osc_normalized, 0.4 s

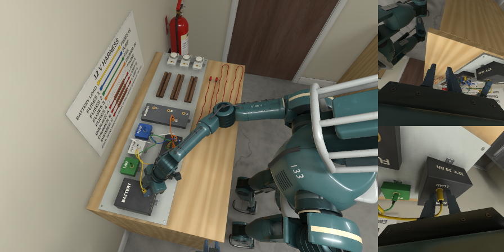R 609 136 106, 44 31 -85, -57 82 1, 26. L 314 280 148, 6 -62 -79, 100 8 1, 26. Base. Camera 388 347 1019, 10 -52 -85, -98 -21 1

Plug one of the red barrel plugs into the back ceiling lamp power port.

[-0.023, -0.017, 0.050, 0.000, 0.000, 0.000, 0.52, 0.032, -0.025, 0.007, 0.000, 0.000, -0.007, 0.53, 0.000, 0.000, 0.000]
